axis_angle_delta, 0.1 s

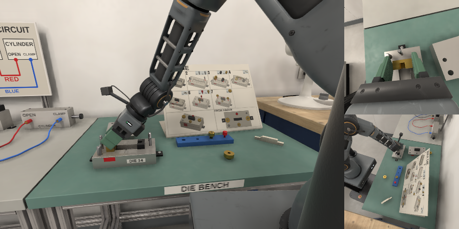R 359 405 66, -7 72 -69, 99 10 0, 46. Base. Camera -90 234 276, 95 -2 -30, -2 -100 -1

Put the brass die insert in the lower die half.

position: 0.0 0.0 -0.5; rotation: 0.66 0.51 -0.55 0.1; gripper: 3.6
base: 0.0 0.0 0.0
